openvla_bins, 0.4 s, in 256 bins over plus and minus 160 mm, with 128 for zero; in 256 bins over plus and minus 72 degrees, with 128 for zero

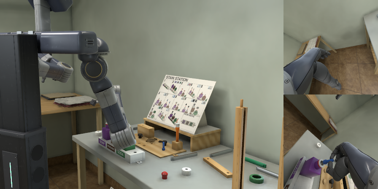R -176 121 1690, 12 85 51, -43 -42 80, 0, tips 17 35 106, 19 56 108, 6 43 69, -10 41 61, -21 40 56. L -577 -93 1957, 0 99 17, -45 15 -88, 96, tips 15 12 123, 21 -106 124, 4 -106 125, -13 -107 122, -28 -104 102. Base. Camera 564, 0 -99 -17

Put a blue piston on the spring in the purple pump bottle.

128 132 128 131 127 130 1 128 128 128 128 128 128 128 128 128 128 128 128 128 128 128 128 128 128 128 128 128 255 128 128 128 128 128 128 128 128 128 128 128 128 128 128 128 128 128 128
